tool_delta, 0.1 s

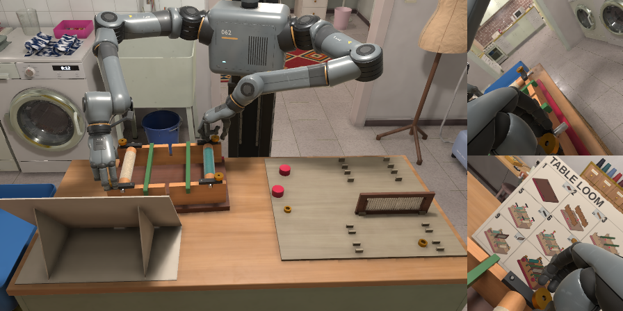R -344 711 833, 0 100 -4, 19 -4 -98, 34, tips 17 22 124, 26 71 124, 6 72 125, -13 40 67. L -56 710 1069, -4 100 0, 100 4 3, 34, tips 17 -21 124, 26 -72 125, 6 -72 124, -13 -40 66. Base. Camera 839, 1 60 80, 100 -1 0

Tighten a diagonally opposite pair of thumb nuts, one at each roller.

R501500501500500502491t500505500i500496500m500495500r500500500 L500500500500500502489t499494500i499506500m500505500r500500500 B500500500
